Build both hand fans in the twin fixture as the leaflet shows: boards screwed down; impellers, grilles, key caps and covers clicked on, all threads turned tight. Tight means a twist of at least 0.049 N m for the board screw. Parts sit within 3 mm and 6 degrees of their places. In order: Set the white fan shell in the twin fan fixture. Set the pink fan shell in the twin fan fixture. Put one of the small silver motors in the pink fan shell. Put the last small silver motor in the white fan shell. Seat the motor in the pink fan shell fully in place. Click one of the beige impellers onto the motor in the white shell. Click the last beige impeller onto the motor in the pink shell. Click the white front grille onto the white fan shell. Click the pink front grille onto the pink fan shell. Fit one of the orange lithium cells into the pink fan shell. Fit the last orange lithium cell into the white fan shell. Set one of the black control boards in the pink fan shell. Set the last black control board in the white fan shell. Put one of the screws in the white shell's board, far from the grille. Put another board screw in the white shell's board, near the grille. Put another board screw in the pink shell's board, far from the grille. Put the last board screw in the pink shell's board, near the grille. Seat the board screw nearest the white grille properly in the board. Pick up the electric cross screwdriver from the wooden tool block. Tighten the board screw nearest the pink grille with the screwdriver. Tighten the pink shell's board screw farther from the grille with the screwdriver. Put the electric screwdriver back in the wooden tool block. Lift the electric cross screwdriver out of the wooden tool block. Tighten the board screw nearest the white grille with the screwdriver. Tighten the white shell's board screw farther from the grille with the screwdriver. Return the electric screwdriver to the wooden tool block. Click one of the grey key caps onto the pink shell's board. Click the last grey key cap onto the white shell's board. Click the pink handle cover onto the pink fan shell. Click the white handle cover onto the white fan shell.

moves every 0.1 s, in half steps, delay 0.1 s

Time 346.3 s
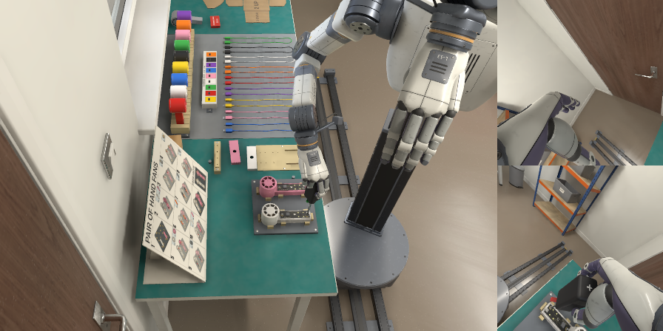C553 R559781440505600500530499404043t506517624i524573625m507576626r491541557l478542552e557737542 L562629361500600500542500591096t515512623i521394624m504394625r487393622l472396602e646618393

Rt507502501i500499500r500499507l501498507
Rt504506500i500497500m500497499r500500505l501499504
Rt501510498i499495499m500494498r500501501l501500500
Rt499508498m500496498r500500497
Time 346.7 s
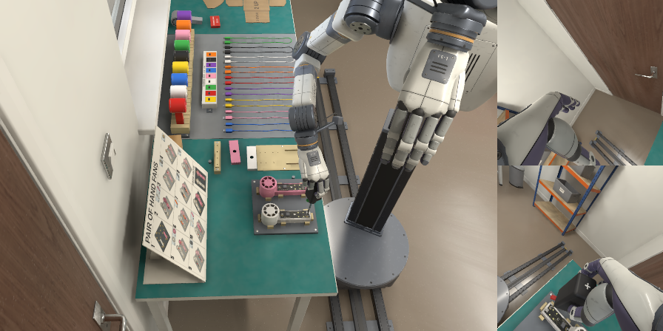C553 R559781440505600501530499404040t514518625i524573625m506575626r490540564l479539559e557737542 L562629361500600500542500591096t515512623i521394624m504394625r487393622l472396602e646618393

Rt498509498i499494499m500494499r500500497l501500497
Rt500520496i499490498m500490497r500500497
R500500500t501532491i499484496m499484495l500500498
Rt503536488i499483495m499483494r500500497l500500498
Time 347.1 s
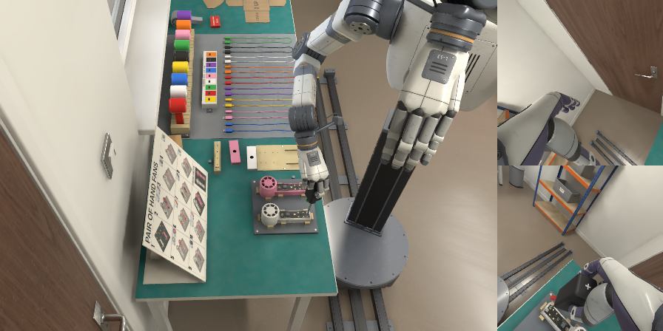C553 R559781440505600501530499404038t512519624i523571625m507573625r490540561l479539556e557737542 L562629361500600500542500591096t515512623i521394624m504394625r487393622l472396602e646618393

Ri498483495m499482494l500501498
Rr500501497l500501498
Ri498483495l500501498
Rl500501498
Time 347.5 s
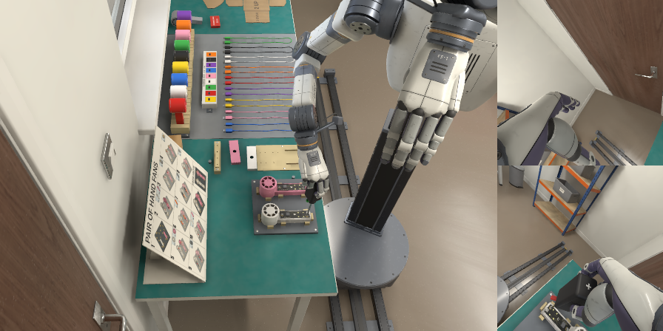C553 R559781440505600501530499404036t511521624i523570625m507573625r490541558l479540553e557737542 L562629361500600500542500591096t515512623i521394624m504394625r487393622l472396602e646618393

hold
Rt504534488m499481493r499501499l500501499
hold
hold
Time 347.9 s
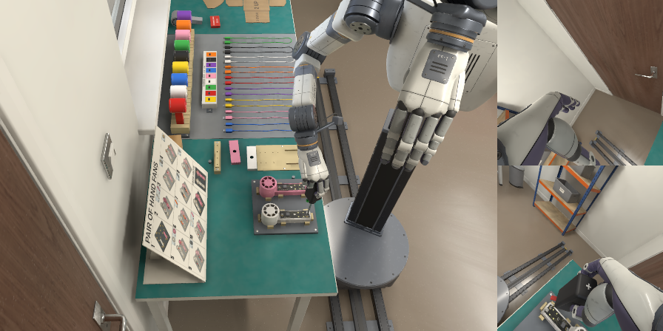C553 R559781440505600501530499404036t511521624i524570625m507573625r490542557l478541551e557737542 L562629361500600500542500591096t515512623i521394624m504394625r487393622l472396602e646618393

R491484505
R477470512500502500500
R448466529500506500500e480472528
R421470546500508500500e477460541
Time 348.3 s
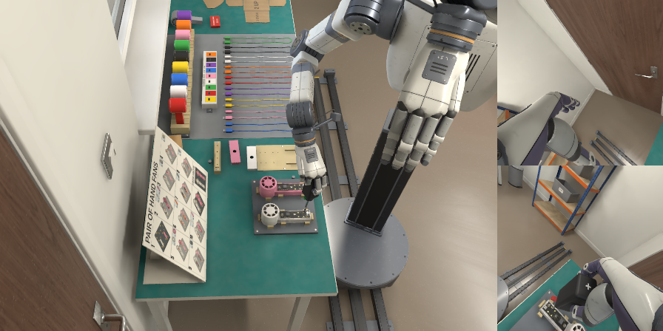C553 R556777441506600501529499404036t510521624i524570625m507573625r490542556l478542551e556736543 L562629361500600500542500591096t515512623i521394624m504394625r487393622l472396602e646618393

R401472558500508500500e474450548
R399474560500508500500e475450544
R397478560500510500500e481454539
R398482559500510500500
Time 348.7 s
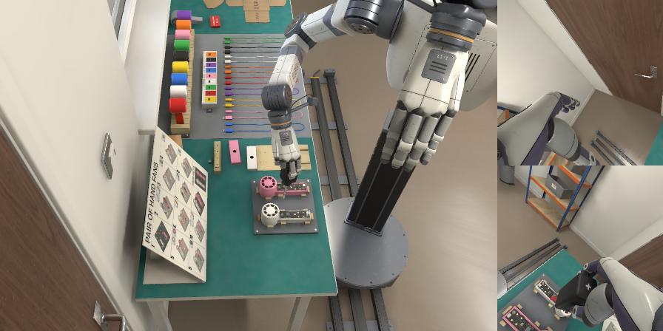C553 R537772453506600500523499403036t510521624i524570625m507573625r490542556l478542551e551727552 L561629362500600500542500591096t515512623i521394624m504394625r487393622l472396602e646618393

R398484559500510500500
R399488560500510500500
R397492560500510500500
R397494560501510498500
